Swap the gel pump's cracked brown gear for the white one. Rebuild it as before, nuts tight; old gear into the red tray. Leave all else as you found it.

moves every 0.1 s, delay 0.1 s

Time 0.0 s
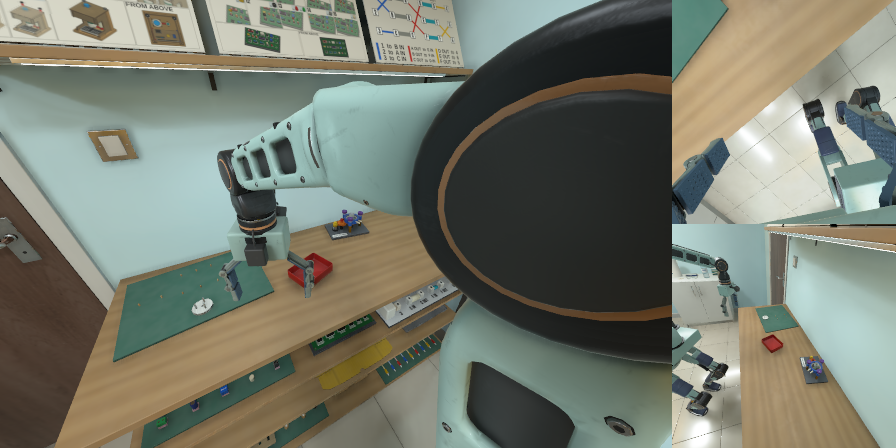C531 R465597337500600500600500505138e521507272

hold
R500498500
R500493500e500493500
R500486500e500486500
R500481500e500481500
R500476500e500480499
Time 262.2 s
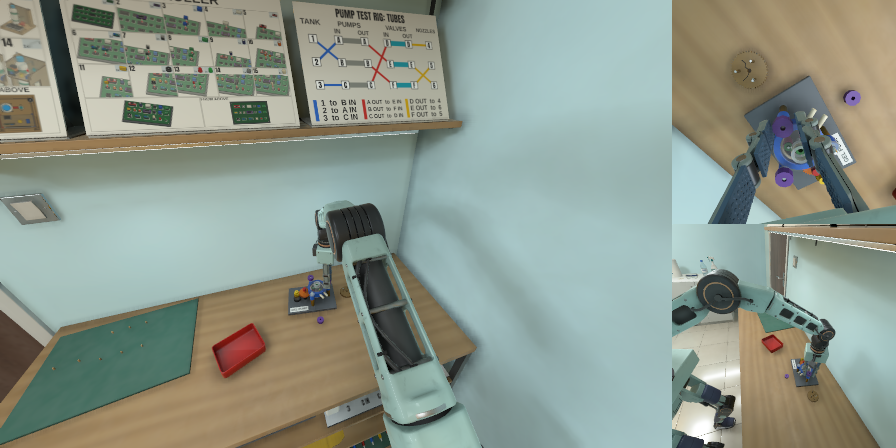C531 R492663414500600500509500400031e509555336

R501500500500445500500
R500500500500444500500
R500500500499444500500
R500500500499445500500e517503505
R500500500500445501500
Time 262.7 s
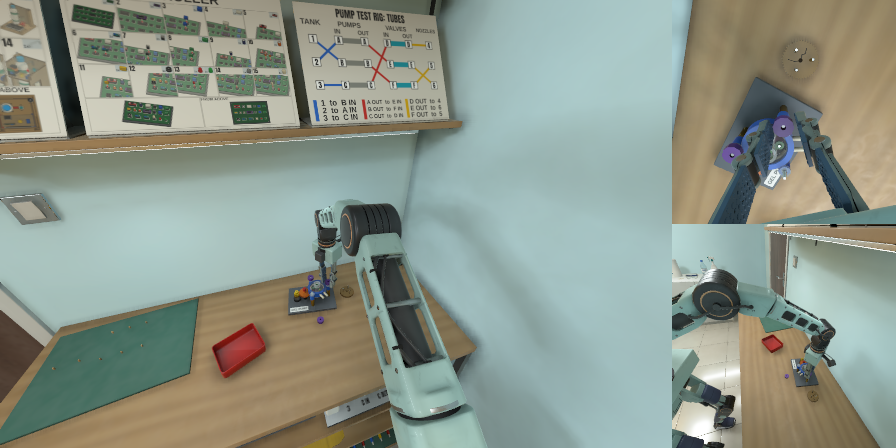C531 R492662414500600500591500458031e516555338

R500500500500445501500
R500500500500445500500
R499500500500444500500
R500501500500445500500
R500501500500444500500
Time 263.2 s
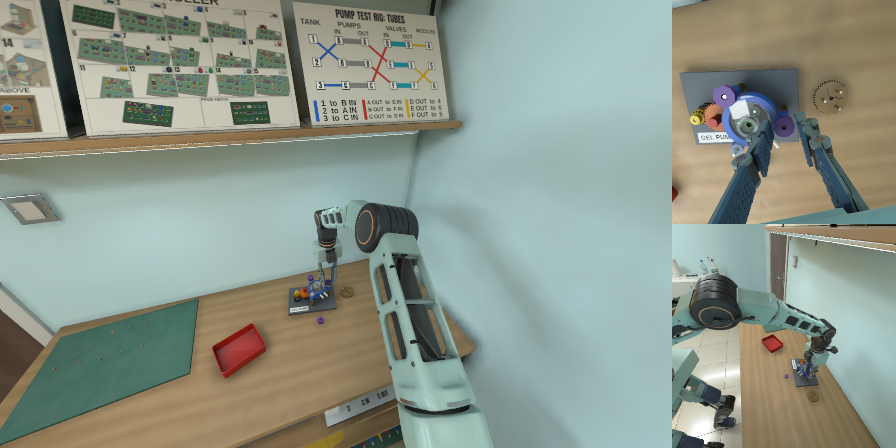C531 R492662414500600500582500557031e523557340

R500500500500445500500
R500499500500444500500
R500500500500445500500
R500501500500445500500
R500500500500444500500
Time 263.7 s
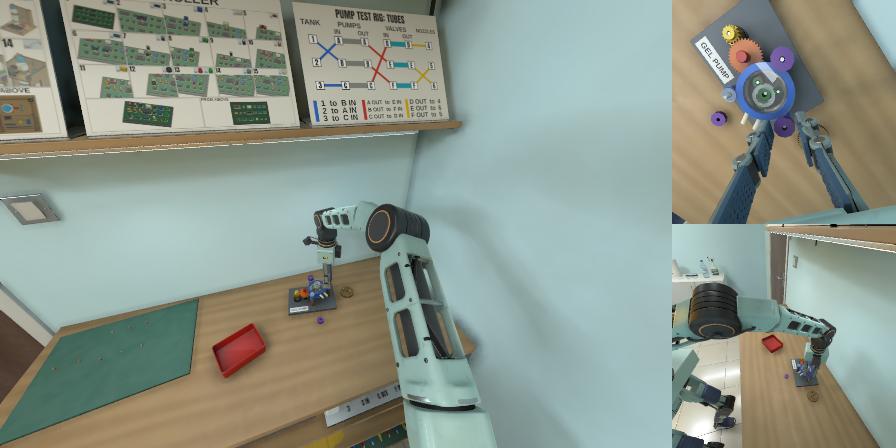C531 R492663414500600500493500600031e529559342

R500500500500445500500
R500500500500446500500
R500500500500448500500e511509504
R500500500500454500500
R501501501500464500500
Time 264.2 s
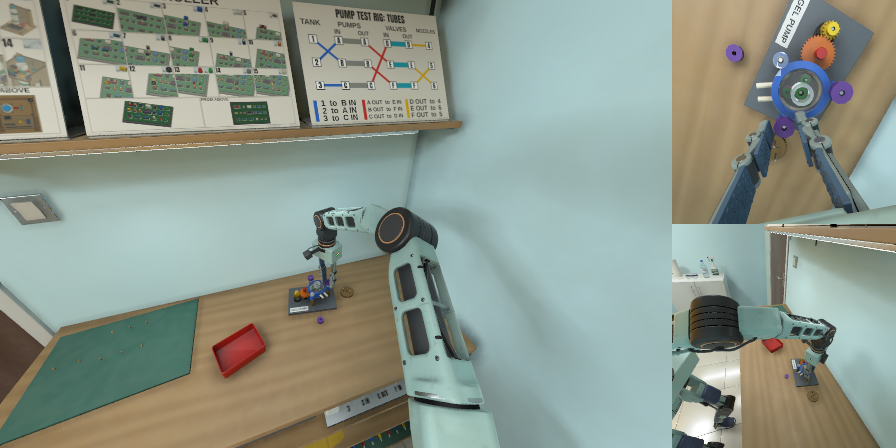C531 R492662414500600500412500548031e535563343

R500500500500476500500
R500500500500488500500
hold
hold
hold
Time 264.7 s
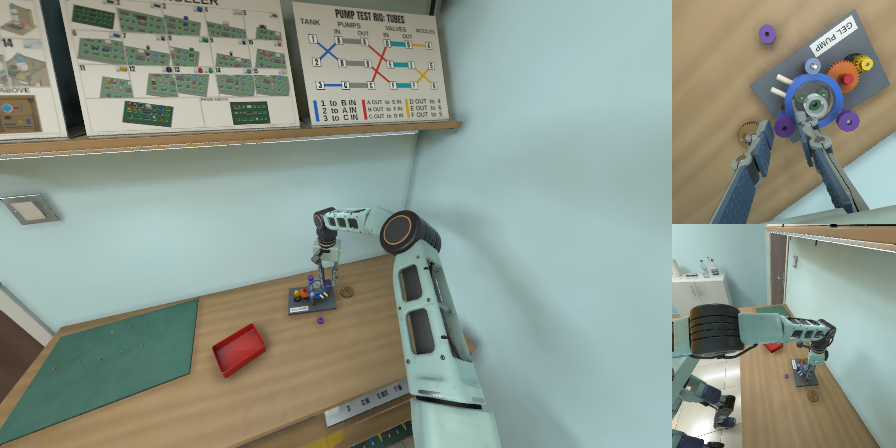C531 R492663414500600500402500519031e536564343

R499500500500500500469
hold
R500500500
hold
hold
hold
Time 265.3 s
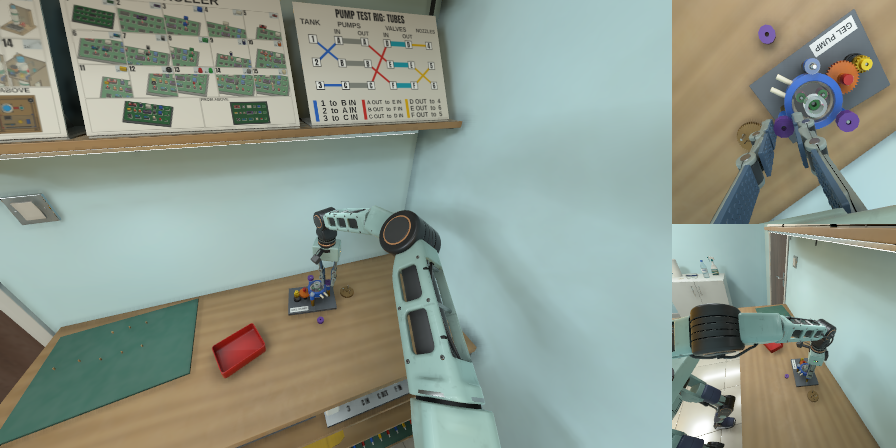C531 R492663414500600500402500519023e535564343

R500500500500513500500
R500500500500535500500
R500500500500550500500
R500500500500554500500
R500501500500556500500
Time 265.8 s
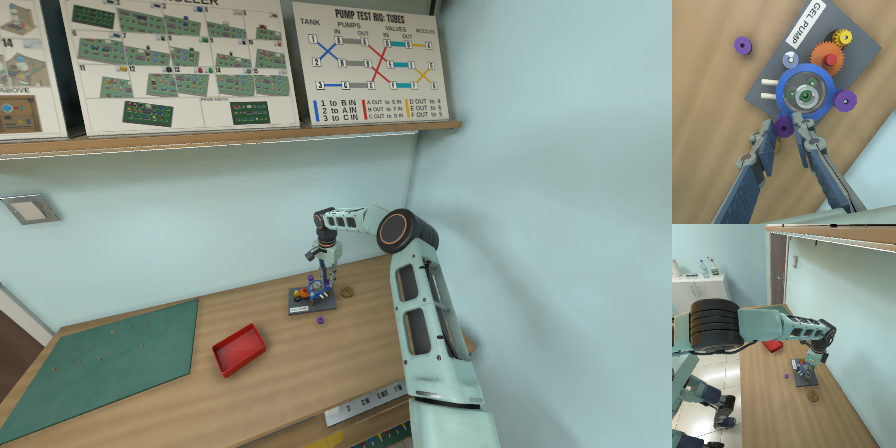C531 R492663414500600500426500567023e532562342

R500501500500555500500e492495498
R500501499500556500500
R500501499500555500500
R500501499500555500500
R500501499500556500500
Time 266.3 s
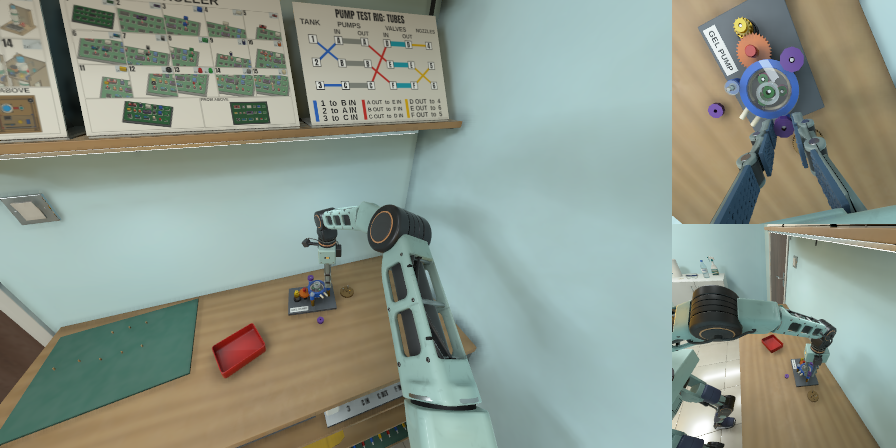C531 R492663414500600500520500598023e527558341

R500501499500556499500
R500501499499556499500
R500501499500555500500
R500501499500555500500e491498499
R500501499499556500500
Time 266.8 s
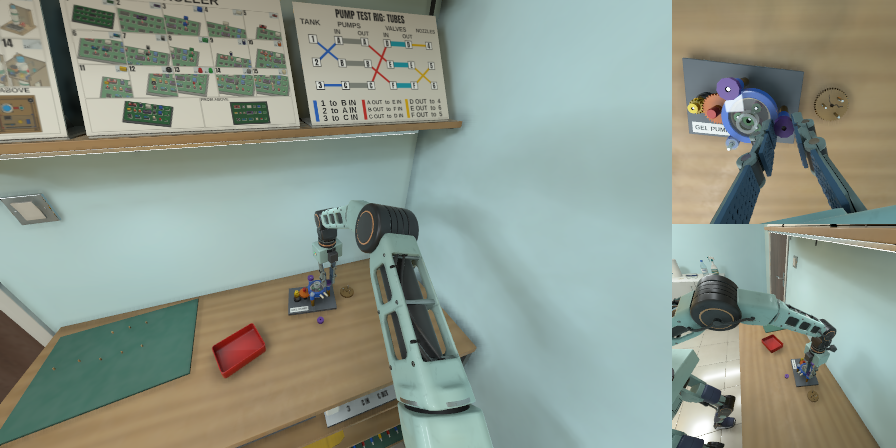C531 R492663414500600501595500532023e520556339

R500501499500555500500
R500501499500556500500
R500501499499555500500
R500501499499556500500
R500501499500556500500
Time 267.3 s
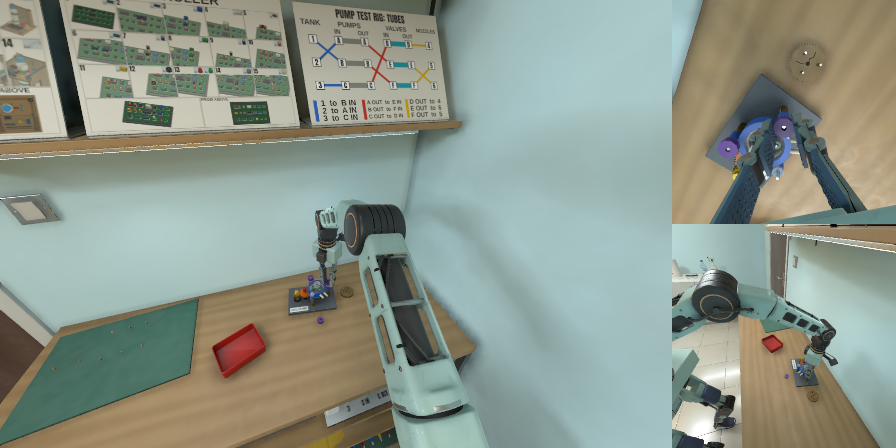C531 R492663414500600500575500434023e513555338

R500501499500556500500
R500501499500556500500
R500501499500556500500
R500501499500555500500
R500501499499554500500
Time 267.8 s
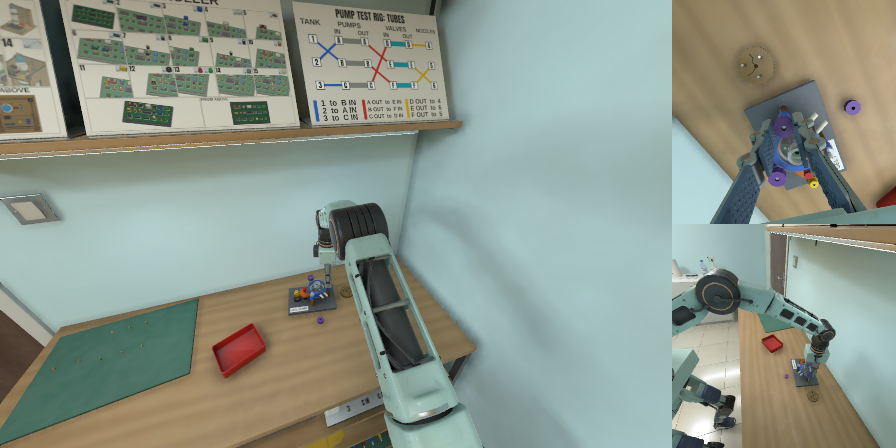C531 R492663414500600500481500402023e506555335

R500501499499549500500
R500501499499541500500
R500501499499530500500e496502500
R500501499499518500510
R500501499499508500508
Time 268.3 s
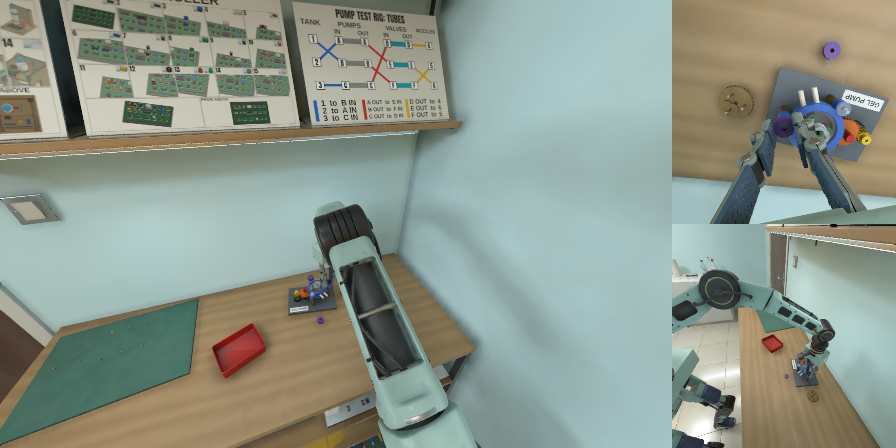C531 R492663414500600500419500441023e502556335

hold
hold
R500500501500487500500
R500500501500465500500
R500499500500449500500
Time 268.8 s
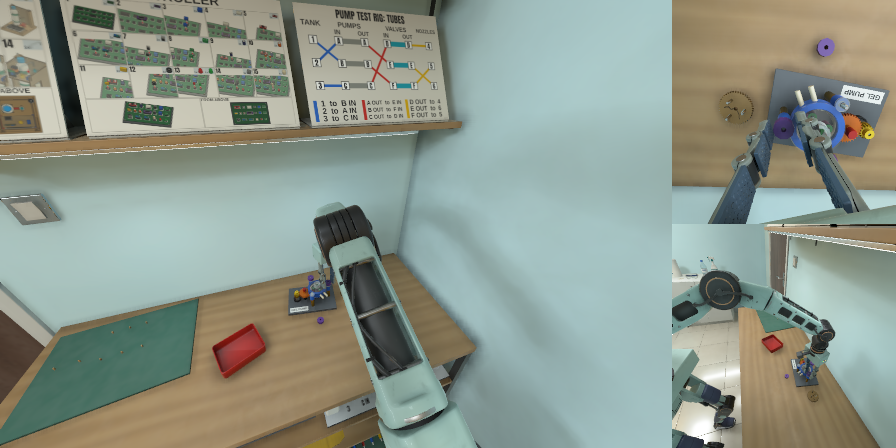C531 R492663414500600500426500433031e503556335

R500499500500445500500
R500500500500444500500
R500500500500445500500
R501499500500444501500
R500499500500444501500
